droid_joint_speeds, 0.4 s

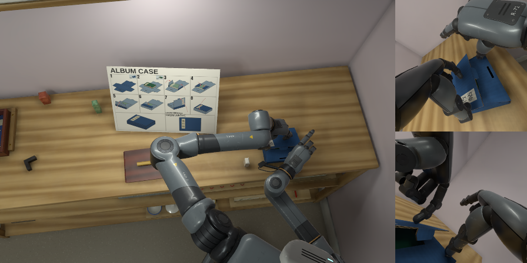R joints 29 1 -62 75 -67 -78 94, 587 92 871, 80 -17 -58, 57 -12 82, 70, tips 17 -12 122, 29 105 124, 6 43 75, -13 40 67. L joints 41 74 -53 117 69 -49 13, 559 206 839, -5 4 -100, -77 63 6, 40, tips 17 -9 116, 27 -86 120, 6 -44 75, -13 -40 67. Torso joints 589. Base. Camera -55 186 2209, 32 20 -93, 53 -85 0

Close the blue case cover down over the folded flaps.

[0.00, 0.00, 0.00, 0.00, 0.00, 0.00, 0.00, 0.17, 0.000, 0.000, 0.000, 0.000, 0.000, 0.000, 0.000, 0.000, 0.000, 0.000, 0.000, 0.000, 0.13, -0.23, -0.05, -0.16, -0.33, -0.32, 0.63, 0.41, 0.000, 0.018, 0.003, 0.000, -0.009, -0.001, 0.000, 0.000, 0.000, 0.000, 0.000, 0.000, 0.000, 0.000, 0.000, 0.000]
